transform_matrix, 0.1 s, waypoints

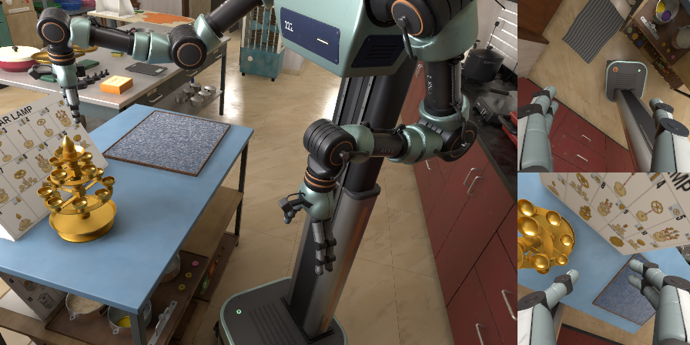R 605 -393 1081, -1 -17 -99, 6 -98 17, 70, tips 0 -44 145, 12 43 146, -12 43 146. L 204 236 1016, 0 0 -100, -1 -100 0, 126, tips 0 75 145, 12 -74 147, -12 -74 147. Base. Camera 571 646 1526, -41 -73 -55, -90 43 10
right matrix: 0.998 0.062 -0.014 0.605 0.058 -0.984 -0.169 -0.393 -0.024 0.167 -0.986 1.081; gripper: 0.070; thumb: 0.000 -0.044 0.145; index: 0.012 0.043 0.146; middle: -0.012 0.043 0.146
left matrix: 1.000 -0.007 0.004 0.204 -0.007 -1.000 0.002 0.236 0.004 -0.002 -1.000 1.016; gripper: 0.126; thumb: 0.000 0.075 0.145; index: 0.012 -0.074 0.147; middle: -0.012 -0.074 0.147
base: 0.000 0.000 0.000

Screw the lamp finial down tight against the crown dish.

right matrix: 0.999 0.028 -0.020 0.610 0.023 -0.979 -0.201 -0.424 -0.025 0.200 -0.979 1.077; thumb: 0.000 -0.044 0.146; index: 0.012 0.044 0.146
left matrix: 1.000 0.002 -0.001 0.204 0.002 -1.000 0.001 0.237 -0.001 -0.001 -1.000 1.016
